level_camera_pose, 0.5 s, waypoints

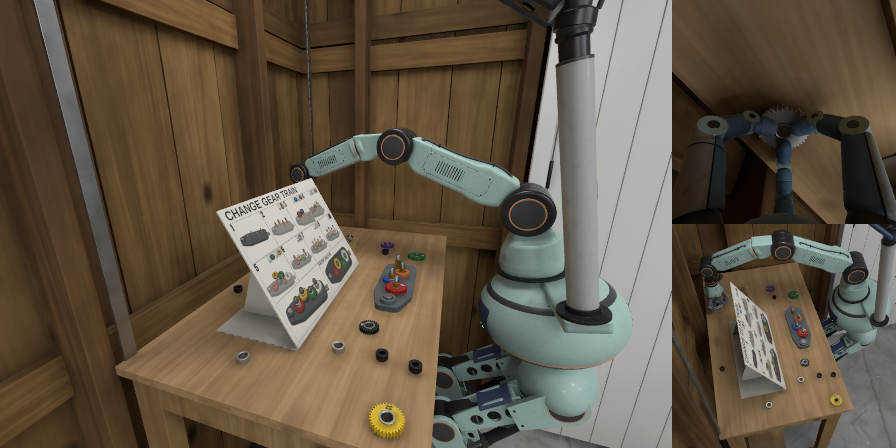R -117 396 1094, -1 100 0, 17 0 -99, 18, tips 0 -17 131, 14 8 131, -17 9 132. Base. Camera 404, -1 29 96, 100 2 0
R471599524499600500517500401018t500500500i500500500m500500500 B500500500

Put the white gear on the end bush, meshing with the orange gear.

R477590524500600500517500401003t500509494i489494491m514491491
